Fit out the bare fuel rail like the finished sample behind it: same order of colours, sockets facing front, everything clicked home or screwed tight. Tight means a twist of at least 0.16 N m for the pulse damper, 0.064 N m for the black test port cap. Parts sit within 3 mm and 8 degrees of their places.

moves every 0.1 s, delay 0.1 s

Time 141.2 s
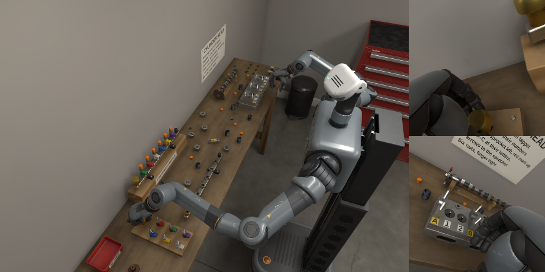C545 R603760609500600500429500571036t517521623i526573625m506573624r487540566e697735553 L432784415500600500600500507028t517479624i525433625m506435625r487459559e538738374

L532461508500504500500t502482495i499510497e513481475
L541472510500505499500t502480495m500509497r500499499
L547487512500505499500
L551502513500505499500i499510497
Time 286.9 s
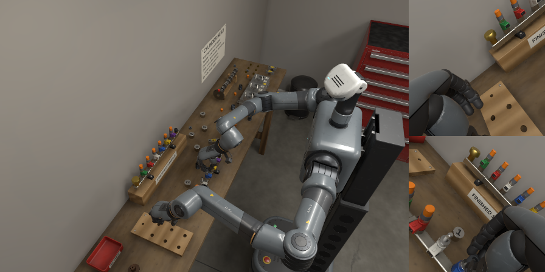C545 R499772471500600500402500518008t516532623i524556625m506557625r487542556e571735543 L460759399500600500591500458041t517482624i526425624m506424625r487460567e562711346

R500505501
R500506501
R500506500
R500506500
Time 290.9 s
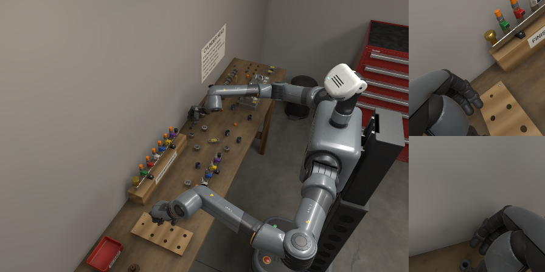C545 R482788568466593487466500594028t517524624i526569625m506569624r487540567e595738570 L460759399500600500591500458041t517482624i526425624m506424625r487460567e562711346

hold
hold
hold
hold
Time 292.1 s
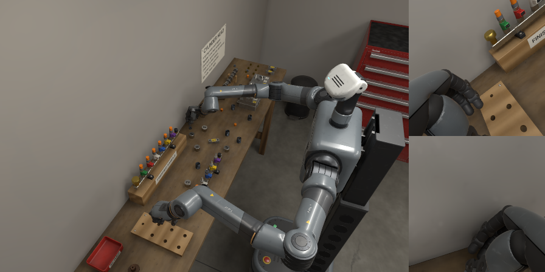C545 R478790571465593488466499594003t517537623i524558624m506557624r487540566e591737568 L460759399500600500591500458041t517482624i526425624m506424625r487460567e562711346

Rt499498501i500501500m500501500r500500501
R500502500m500501501
R500504500i500501501
R500506500
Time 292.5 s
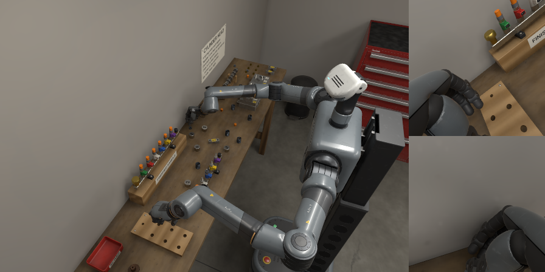C545 R478791571465593488466499594005t517536623i525559624m506558624r487540566e591738567 L460759399500600500591500458041t517482624i526425624m506424625r487460567e562711346

R500506500
R500506501
R500505501
R500505500
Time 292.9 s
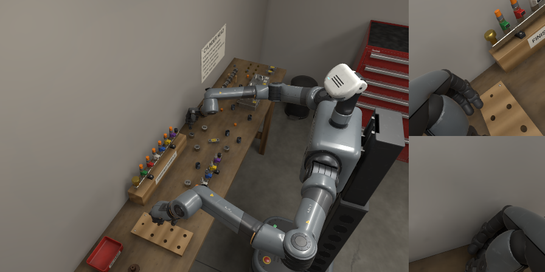C545 R478794571465593488466500594006t517536624i524558625m506558625r487540567e591738567 L460759399500600500591500458041t517482624i526425624m506424625r487460567e562711346

R500506500
R500505500
R500500500t500499500
hold
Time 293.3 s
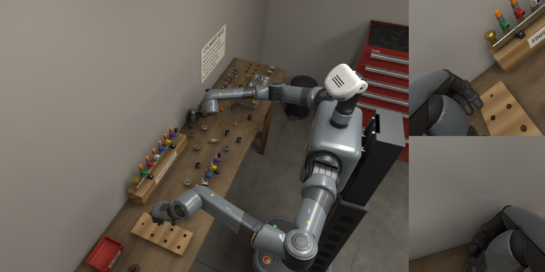C545 R478795571465593488466499594005t517537623i524558625m506558625r487540567e591739567 L461759399500600500591500458041t517482624i526425624m506424625r487460567e562711346

hold
hold
hold
hold
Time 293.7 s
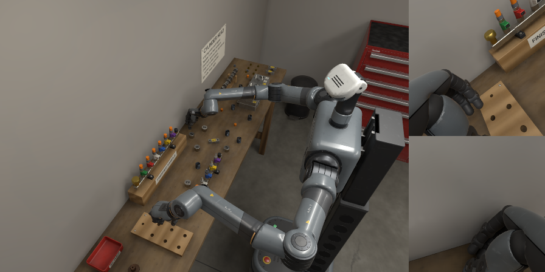C545 R478795571465593488466499594006t517535623i524558625m506558625r487540567e591739567 L460759399500600500591500458041t517482624i526425624m506424625r487460567e562711346

hold
hold
R501501500
R506501498
R511501496
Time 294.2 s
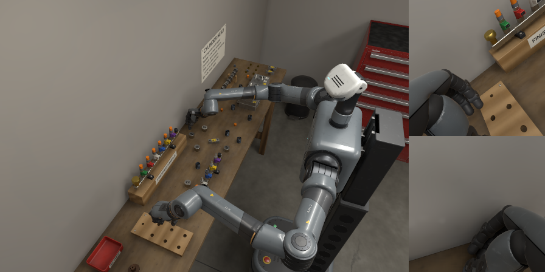C545 R478795570465593488466499594006t517536623i524558625m506558625r487540567e591739567 L460759399500600500591500458041t517482624i526425624m506424625r487460567e562711346

R513501494
R513502494t499500501
R509501497
R503501499
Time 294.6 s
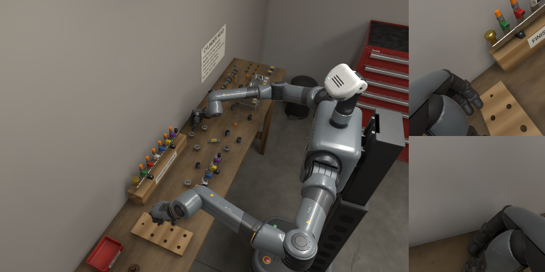C545 R483794568465593488466499594004t518537624i524558625m506558625r487540567e595739570 L461759399500600500591500458041t517482624i526425624m506424625r487460567e562711346

Rt498498500
hold
R500501500t498496500i500502500m500502500
R500496500501498498500t498489500i501507500m500507500
R500490499503495495500t499482500i501512500m500513500
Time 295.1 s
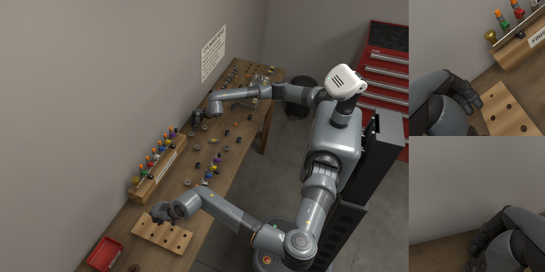C545 R483794568465593488466499594006t517536624i525558625m506558625r487540567e595739570 L460759399500600500591500458041t517482624i526425624m506424625r487460567e562711346

R499489498504492492500t500482499i501515500m500515500
R498493498505490491500t501491500
R499496497506490490500t501498500
R500496497506490490500
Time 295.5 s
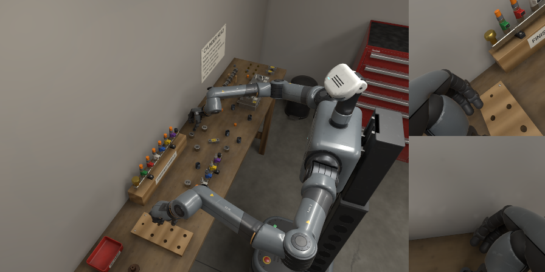C545 R483791567476597490456499590040t516518623i526574625m506574625r487540567e593736570 L460759399500600500591500458041t517482624i526425624m506424625r487460567e562711346

R499497496506489490500
R500499496506490490500
R500500495505491491500
R501503496504492492500
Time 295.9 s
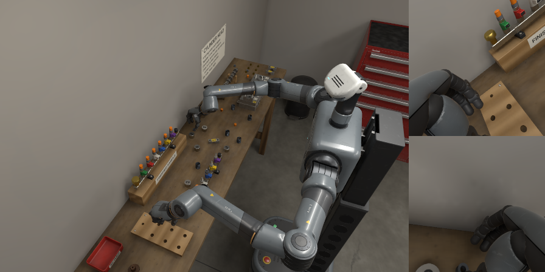C545 R484790566492600496443499582040t517518624i526575625m506575625r487540567e589732568 L460759399500600500591500458041t517482624i526425624m506424625r487460567e562711346

R500502497
R500501499501499499500
hold
hold
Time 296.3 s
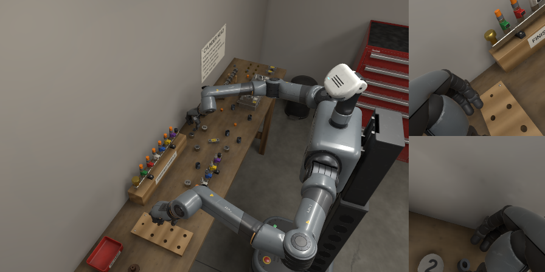C545 R484791565500600499437500577040t517518624i526575625m506575625r487540567e587732566 L460759399500600500591500458041t517482624i526425624m506424625r487460567e562711346

hold
R501501498
R502503496
R502504496
R501504497
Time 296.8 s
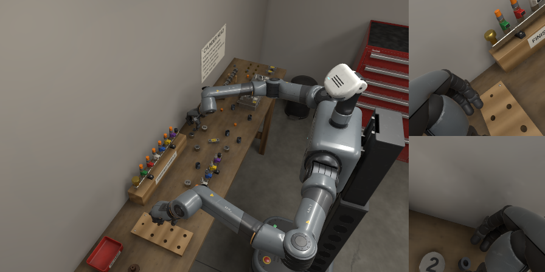C545 R485792564500600500437500578040t517518624i526575625m506575625r487540567e587732566 L460759399500600500591500458041t517482624i526425624m506424625r487460567e562711346

R499505498
R499506499
R499506499
R500506500
